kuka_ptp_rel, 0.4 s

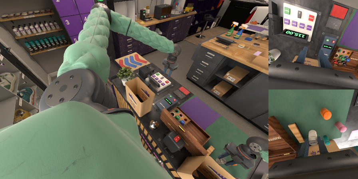R joints 79 46 -114 111 -91 71 65, 576 -202 961, -34 1 -94, -3 -100 1, 29. L joints 105 64 -124 109 89 -68 43, 703 430 1132, 0 0 -100, 0 -100 0, 40. Torso joints 939. Base. Head 55 50. Camera 110 65 1693, 36 53 -77, 82 -57 -1

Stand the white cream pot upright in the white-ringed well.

R: PTP_REL {A1 2.73, A2 -1.87, A3 2.90, A4 2.93, A5 2.89, A6 3.15, A7 4.07}
R: GRIP(26.0)
L: PTP_REL {A1 -0.13, A2 -0.09, A3 -0.01, A4 -0.21, A5 0.06, A6 0.11, A7 -0.13}
SET_base({forward 0.1, left 0.1, turn_left 0.05})
